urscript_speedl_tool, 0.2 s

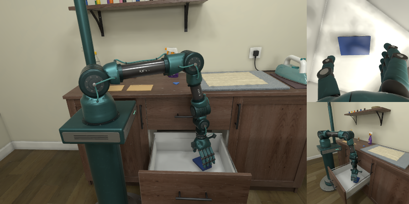R 255 792 963, 6 100 3, 41 0 -91, 126, tips 0 -73 145, 35 72 146, 12 71 146, -12 72 146, -35 72 147. Camera 1209, -2 39 92, 100 6 0

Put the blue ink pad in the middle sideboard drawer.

speedl(in_tool([-0.070, 0.042, -0.210, -0.05, 0.47, 0.00]), a=5)
rq_move(0)
set_thumb([0.000, 0.000, 0.000])
set_index([0.000, 0.000, 0.000])
set_middle([0.000, 0.000, 0.000])
set_ring([0.000, 0.000, 0.000])
set_little([0.000, -0.005, 0.000])
